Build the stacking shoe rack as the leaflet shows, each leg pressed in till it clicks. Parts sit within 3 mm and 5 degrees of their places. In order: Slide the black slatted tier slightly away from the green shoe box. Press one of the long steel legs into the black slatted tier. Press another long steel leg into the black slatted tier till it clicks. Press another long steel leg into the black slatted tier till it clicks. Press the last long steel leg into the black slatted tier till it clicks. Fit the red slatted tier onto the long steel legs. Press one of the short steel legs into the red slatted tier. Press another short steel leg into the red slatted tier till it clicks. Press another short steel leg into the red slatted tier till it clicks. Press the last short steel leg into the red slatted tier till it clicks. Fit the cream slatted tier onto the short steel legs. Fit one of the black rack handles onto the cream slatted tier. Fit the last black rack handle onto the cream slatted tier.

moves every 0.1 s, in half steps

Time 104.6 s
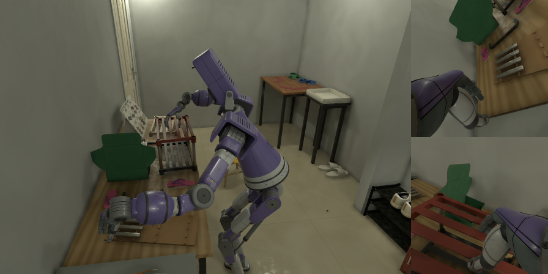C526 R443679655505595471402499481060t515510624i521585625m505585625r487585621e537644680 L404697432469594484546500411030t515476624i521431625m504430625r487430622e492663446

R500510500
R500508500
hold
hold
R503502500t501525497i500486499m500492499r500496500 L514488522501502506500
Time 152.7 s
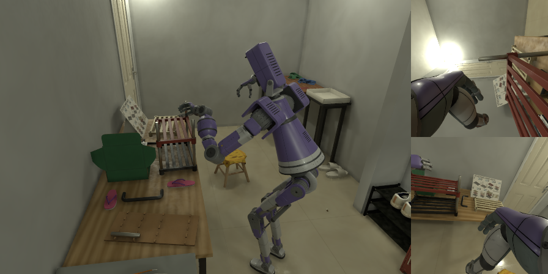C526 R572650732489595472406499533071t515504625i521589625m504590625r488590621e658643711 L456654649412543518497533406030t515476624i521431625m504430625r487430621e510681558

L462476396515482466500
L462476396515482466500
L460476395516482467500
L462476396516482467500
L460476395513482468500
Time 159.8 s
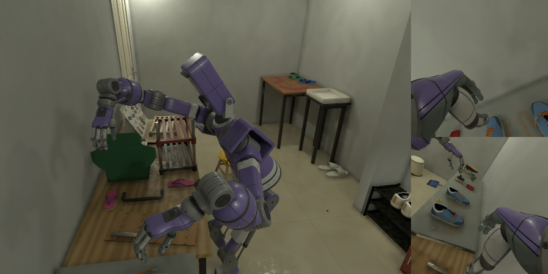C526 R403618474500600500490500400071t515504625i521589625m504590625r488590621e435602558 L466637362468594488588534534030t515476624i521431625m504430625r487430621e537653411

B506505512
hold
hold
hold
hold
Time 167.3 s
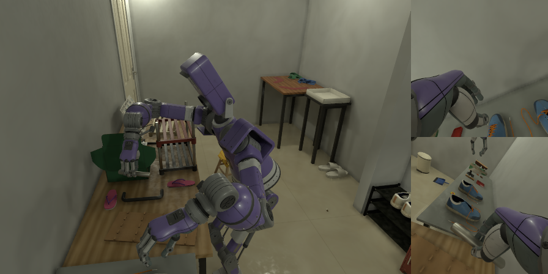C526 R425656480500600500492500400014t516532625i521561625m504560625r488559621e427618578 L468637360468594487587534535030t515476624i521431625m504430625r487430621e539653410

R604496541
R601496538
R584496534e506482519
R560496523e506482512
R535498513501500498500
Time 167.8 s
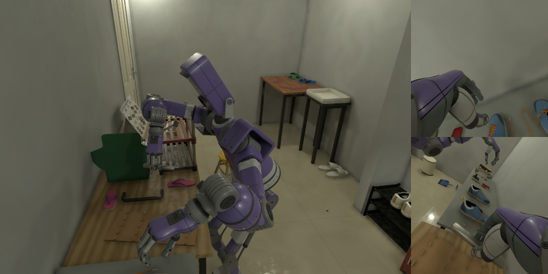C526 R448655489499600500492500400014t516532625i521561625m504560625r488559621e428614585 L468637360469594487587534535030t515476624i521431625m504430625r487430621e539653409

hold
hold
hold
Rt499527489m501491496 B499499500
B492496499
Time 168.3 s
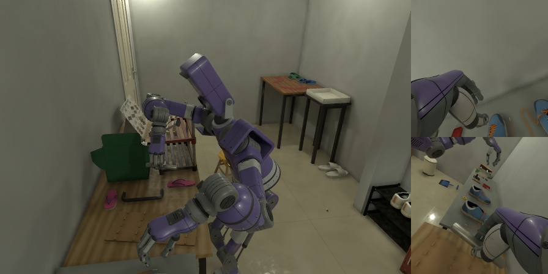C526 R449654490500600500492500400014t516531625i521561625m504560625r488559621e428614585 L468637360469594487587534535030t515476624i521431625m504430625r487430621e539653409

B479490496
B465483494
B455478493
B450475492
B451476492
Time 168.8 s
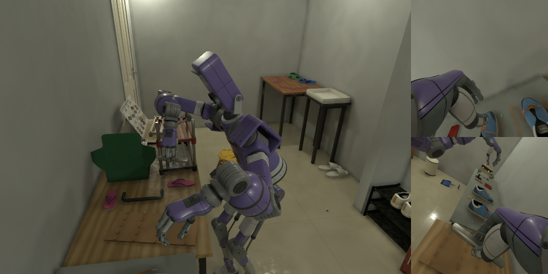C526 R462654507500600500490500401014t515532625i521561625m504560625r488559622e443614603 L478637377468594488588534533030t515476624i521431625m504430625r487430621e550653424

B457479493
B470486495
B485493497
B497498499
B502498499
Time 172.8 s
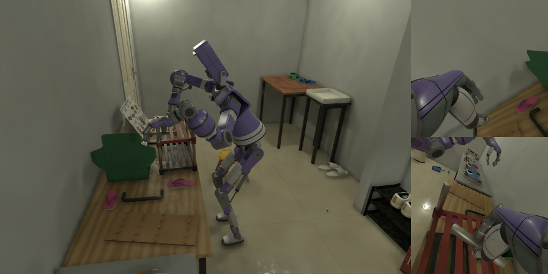C526 R449654650500600500469500405014t515531625i522560625m504560625r487559621e451614747 L437637519466594495593534514030t515476624i521431625m504430625r487430621e518653551

B498478495
B498481495
B498483496
B498485496
B499488497
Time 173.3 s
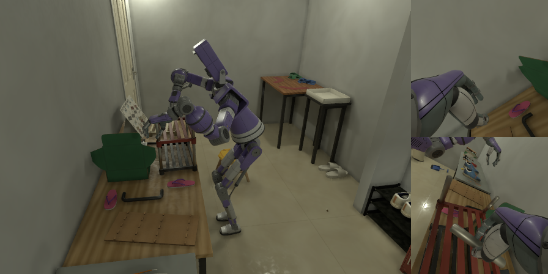C526 R449654661500600500467500405014t515531625i522560625m504560625r487559621e452614759 L434637531466594496593534513030t515476624i521431625m504430625r487430621e515653561

B499491498
B499494499
hold
hold
hold
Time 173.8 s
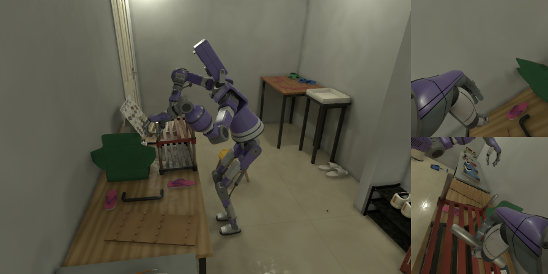C526 R449654665500600500467500406014t515531625i522560625m504560625r487559621e452614762 L433637535466594496593534512030t515476624i521431625m504430625r487430621e515653564

hold
hold
hold
R485502507499496509500t500528489r501497499
R469504512500492517500
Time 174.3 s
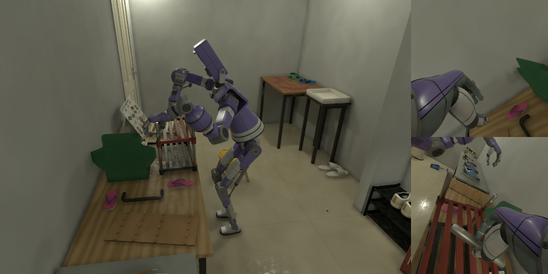C526 R446655665496600500469498405014t515531625i522560625m504560625r488559621e452614763 L433637534466594496593534512030t515476624i521431625m504430625r487430621e515653564

R454508519500490527500
R446510520499488532500
R441510524500486534500
R441510524499484536500
R440510525499484536500
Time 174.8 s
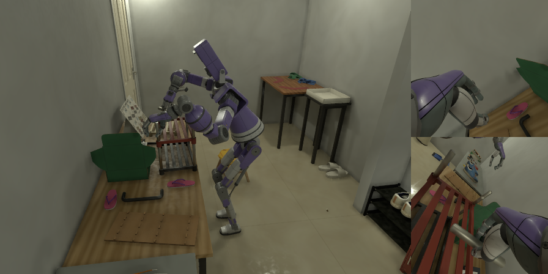C526 R432657670470595497481491402014t515531625i522560625m504560625r488559621e455619770 L433637534466594496593534512030t515476624i521431625m504430625r487430621e515653564

R441510524500486534500e515514531
R440512525499486536500
R441512524499486536500
R442514525500486534500
R445510525498486533500
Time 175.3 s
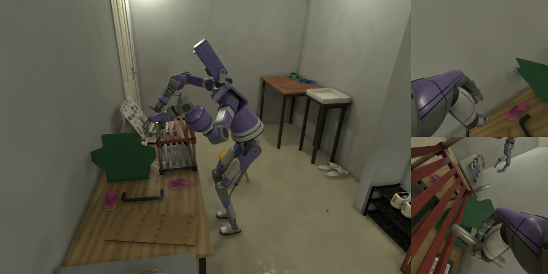C526 R414659677440579490499487401014t515531625i522560625m504560625r488559621e458625777 L433637535466594496593534512030t515476624i521431625m504430625r487430621e515653564

R454508526497484535500
R467506525497484535500
R482504524495482534500
R494502525494482533500
R501500526495480531500
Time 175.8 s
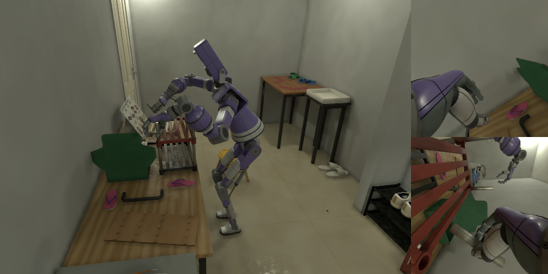C526 R407660682423559477518485403014t515531625i522560625m504560625r488559621e465631786 L433637534466594496593534512030t515476624i521431625m504430625r487430621e515653564

R504500525495480531500
R506498526492480531500
R506500526492480531500
R504500525495480531500
R502498524495482531500
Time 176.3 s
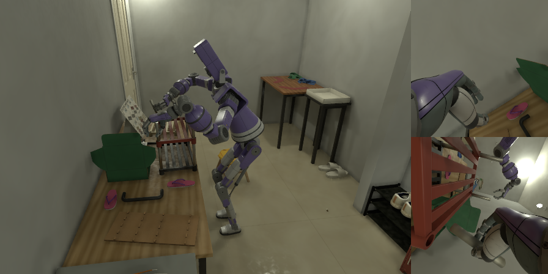C526 R408658689415531458541489409014t515531625i522560625m504560625r488559621e474631794 L433637535466594496593534512030t515476624i521431625m504430625r487430621e515653564

R502498524494482533500
R502500524494480533500
R502500524493480530500
R502500524493480530500
R502508518495486524500
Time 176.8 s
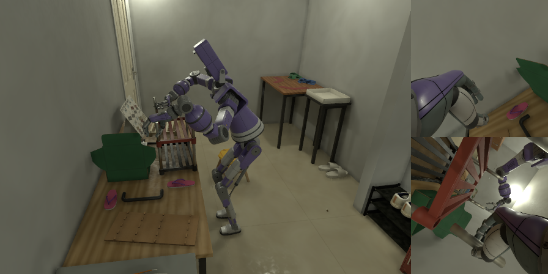C526 R409657694418507443557497418014t515531625i522560625m504560625r488559621e477629796 L433637535466594496593534512030t515476624i521431625m504430625r487430621e515653564

R501514513498490516500
R501510506
hold
hold
hold
R500508500503500502500
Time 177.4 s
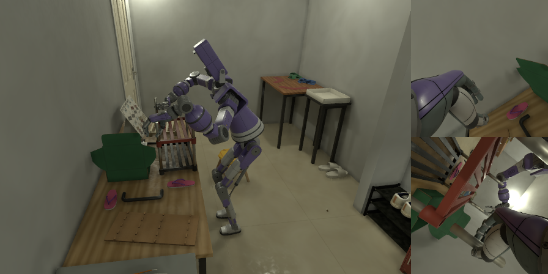C526 R409659696420500440560500420014t515531625i522560625m504560625r488559621e478630797 L433637534466594496593534512030t515476624i521431625m504430625r487430621e515653564

R498516499506500505500
R500518497508500503500
R500518497506500502500
R501518498
R500518500
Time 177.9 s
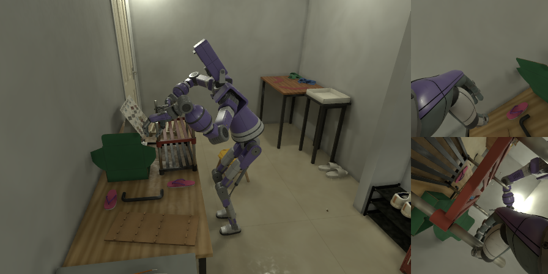C526 R409664696420501440560506420014t515531625i522560625m504560625r488559621e477631796 L433637534466594496593534512030t515476624i521431625m504430625r487430621e515653564

R500516500
R500516500
hold
R500504500
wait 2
R500502500t504542478i498478490m501486492r500495498
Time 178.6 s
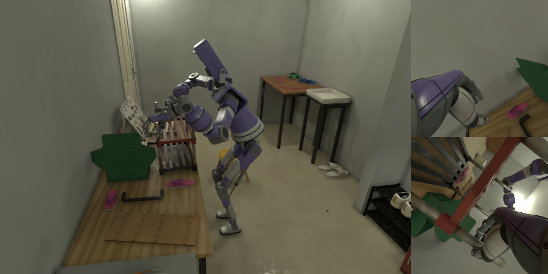C526 R409667696420501440560506420014t515531625i521560625m504560625r488559621e476633796 L433637534466594496593534512030t515476624i521431625m504430625r487430621e515653564

R500508500t508554462i498469483m501481488r501493497
R500514500t508555461i499468483m502480488r501492497
R501516498t508555461m500480489r501493497
R501514498i499467483
R500516500m502479489
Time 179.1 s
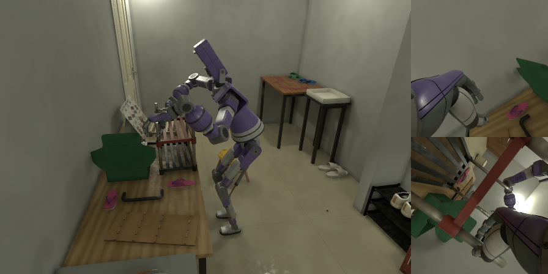C526 R409669695420501440560506421013t514532624i520560625m503559624r488559621e476634795 L433637535466594496593534512030t515476624i521431625m504430625r487430621e515653564

R499522502
R499526502
R499530502t511555460i499467481m500481491
R498532503
hold
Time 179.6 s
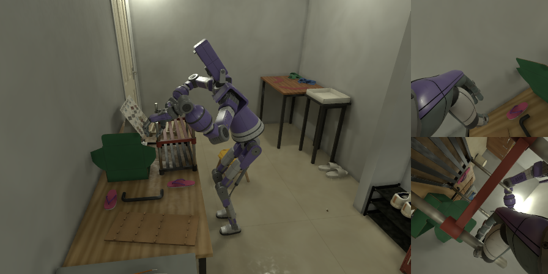C526 R409670695421499439561506421013t510532624i520559625m500559625r487559621e475635795 L434637535466594496593534512030t515476624i521431625m504430625r487430621e515653564

hold
hold
R500510503t506533486i500482493m503490496r501497499
R502496501t500501500i500499500m500499500r500499500
R500494500t500499500i500501500m499501500r500501500
Rt499499500i499502500m499502500r500502500
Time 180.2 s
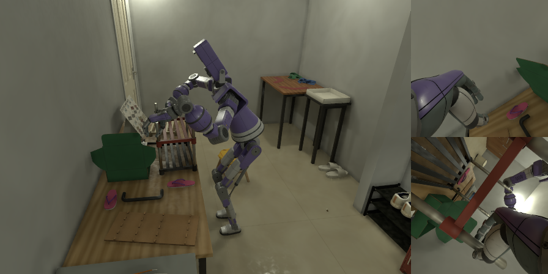C526 R409670695420501440560506420017t511528625i520561626m500560625r487559621e476635795 L433637535466594496593534512030t515476624i521431625m504430625r487430621e515653564

Rt499500499i500502500m499503500r500503500
Rt499499499i500502500m499503500r500504500
Rt501494499i500508500m500507500r500509500
R503498502t503489500i500513500m501511500r500512501
R521488515t504486500i500516500m503515500r500516501
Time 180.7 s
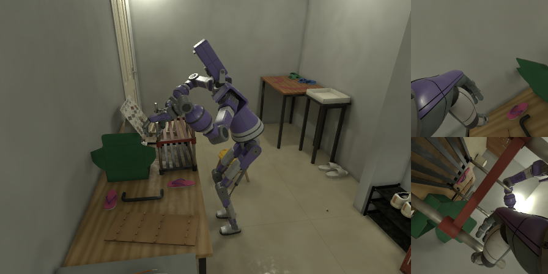C526 R409669695420501440560506420032t512522624i520569626m500569626r487568621e476634795 L433637534466594496593534512030t515476624i521431625m504430625r487430621e515653564

R539478535500502500500t503486500i501517500m502516500r500518501
R535472565498510496500t501486500i501517500m501517500r501514501
R516470588496520492500i501510499m502511499r501512500
R492476603494530488500t500495500r501506499
R477482604492534487500m502501500r500503499
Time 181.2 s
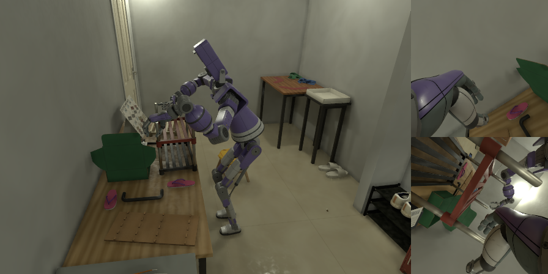C526 R414663714413504451549501413070t514504624i521590625m503590625r488590622e495633806 L433637535466594496593534512030t515476624i521431625m504430625r487430621e515653564

R469484604492536487500
R467484607492538487500
R467484607492538487500
R469486604492536487500
R467484604492536487500e542508503
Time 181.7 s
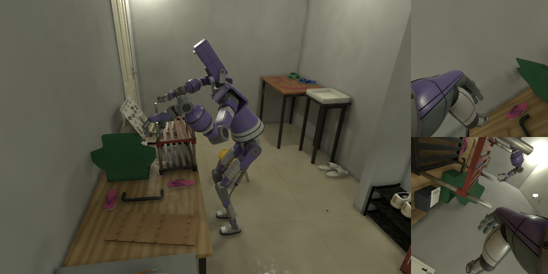C526 R405659745402514484514489402071t514504624i521590625m504590625r487590621e511634810 L433637535466594496593534512030t515476624i521431625m504430625r487430621e515653564

R468484603492536487500
R465482606492538487500
R468484603491538486500
R474484594489536485500
R483486582488534486500
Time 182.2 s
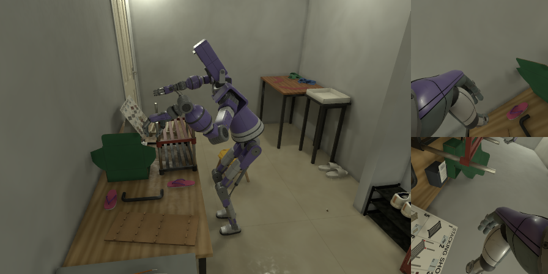C526 R397655773405527515480481404071t514504624i521590625m504590625r487590621e516633810 L433637535466594496593534512030t515476624i521431625m504430625r487430621e515653564

R494488563485534484500
R504490545482532484500
R513492537479530485500
R515490533479530485500
R515490531477528484500
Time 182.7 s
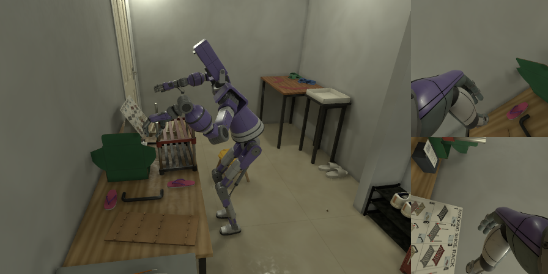C526 R399653785417545534450470418071t514504624i521590625m504590625r487590621e521628810 L433637535466594496593534512030t515476624i521431625m504430625r487430621e515653564

R515492531477528484500
R514492532477530484500
R513492534477530484500
R514492532477528484500
R513496529479528485500
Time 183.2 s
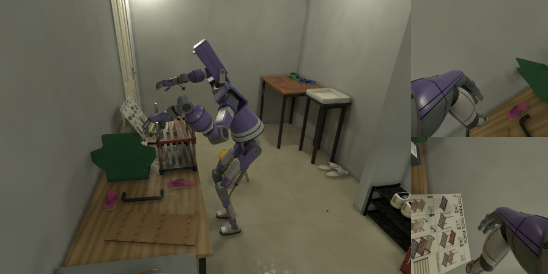C526 R404652794436564542427465442071t514504624i521590625m504590625r487590621e523623810 L433637534466594496593534512030t515476624i521431625m504430625r487430621e515653564

R510510527477526484500
R506526522474522481500
R502546514471518479500
R500564507469514478500
R496574505468510479500
